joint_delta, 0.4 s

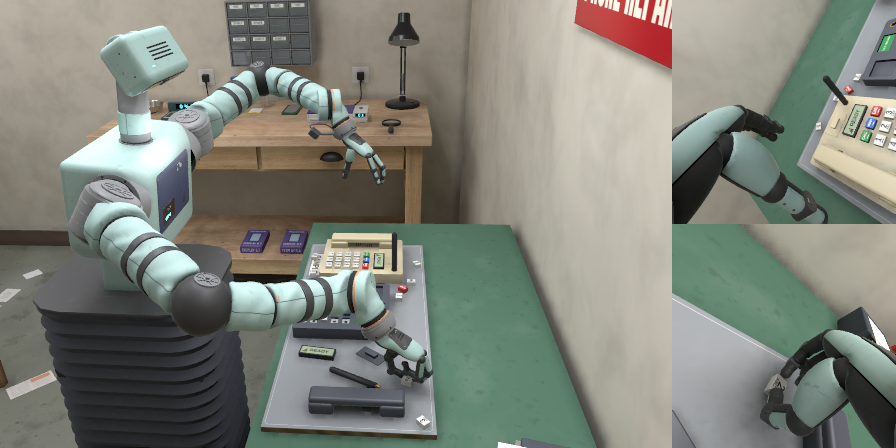R joints 68 58 -74 88 64 -74 100, 604 -280 22, 0 0 -100, 93 -36 0, 8, tips 15 24 91, 15 52 92, 5 36 57. L joints 93 89 -81 118 101 -58 46, 492 253 216, 0 0 -100, -91 42 0, 81, tips 13 10 103, 18 -89 104, 3 -90 105. Torso joints 258. Base. Camera 578 -1141 756, -10 90 -43, 99 10 -3

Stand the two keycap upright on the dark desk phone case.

R505507503509510491500492t500507497i501493497m500500497 B500500500
